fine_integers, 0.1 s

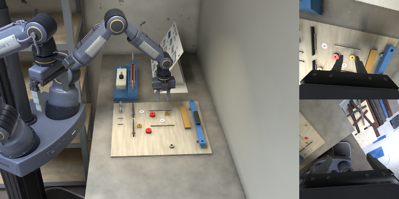R 381 -230 520, 0 0 -100, 0 -100 0, 110. L 427 489 92, 0 0 -100, 81 58 0, 37. Base. Camera 1055 -919 1138, -37 74 -56, 89 45 0
38058,-23036,52030,31405,1,-18,11000,42715,48906,9212,-14337,-27921,21,3686,0,0,0

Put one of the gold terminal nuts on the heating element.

38060,-23043,52027,31416,2,-11,11000,45327,47753,7623,-12822,-28676,-29,3686,7,6,-3
